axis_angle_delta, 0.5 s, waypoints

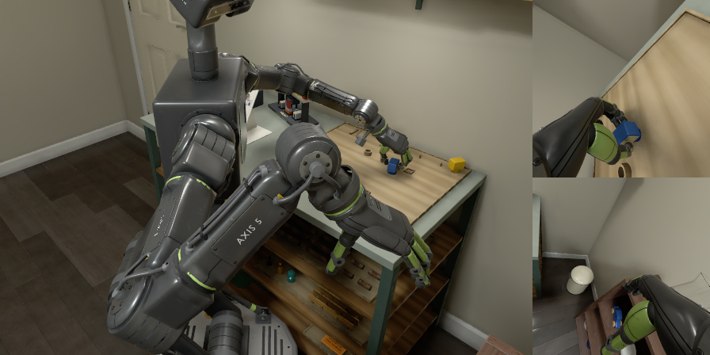R 316 -463 357, 0 0 -100, 100 0 0, 96, tips 15 -12 123, 21 106 124, 4 106 125, -13 107 122, -28 104 102. L 579 330 48, 16 30 -94, -88 47 0, 33, tips 15 -22 125, 24 -70 126, 7 -71 126, -10 -40 66, -21 -39 59. Base. Camera 174 -902 801, -2 84 -55, 100 1 -1

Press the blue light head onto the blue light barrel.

right position: 0.0 0.0 0.0; thumb: 0.0 0.0 0.0
left position: 0.0 0.0 0.1; gripper: 0.9; thumb: 0.4 -3.8 -1.4; index: -0.3 2.2 -0.6; middle: -0.1 2.0 -0.7; ring: 0.0 0.0 -0.3; little: 0.1 0.0 -0.3
base: 0.0 0.0 0.0
